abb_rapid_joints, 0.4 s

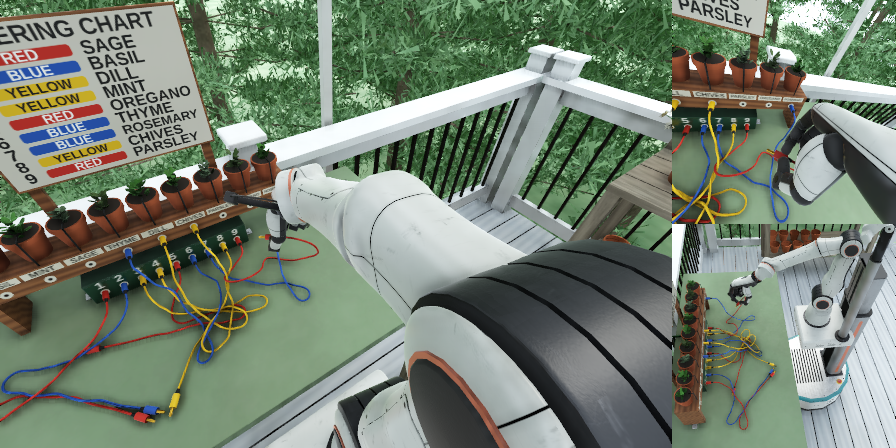R joints 11 -16 137 -3 22 19, 528 -45 170, 15 26 -95, 85 -53 -1, 0, tips 24 52 154, 26 79 156, 9 64 89, -14 61 79, -31 59 72. Torso joints 471. Base. Head -33 44. Camera 10 112 721, 61 -39 -69, -54 -84 0
MoveAbsJ [10.9,-16.3,137.2,-3.4,22.4,19.4], vmax, fine, tool0;
g_MoveTo 0.0;
Set_thumb [24.0,52.3,153.9];
Set_index [26.0,79.0,156.2];
Set_middle [9.4,64.3,89.1];
Set_ring [-14.1,60.6,79.4];
Set_little [-31.3,59.1,72.1];
Set_torso [470.7];
Set_base [0.0,0.0,0.0];
Set_head [-32.7,43.9];

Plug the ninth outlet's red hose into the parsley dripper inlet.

MoveAbsJ [3.4,-14.9,137.3,-36.6,22.0,64.0], vmax, fine, tool0;
Set_thumb [28.3,73.5,142.4];
Set_index [30.8,58.8,143.2];
Set_middle [9.4,63.6,89.4];
Set_ring [-14.3,60.7,79.4];
Set_little [-30.8,59.1,72.0];
Set_base [0.2,0.0,0.0];
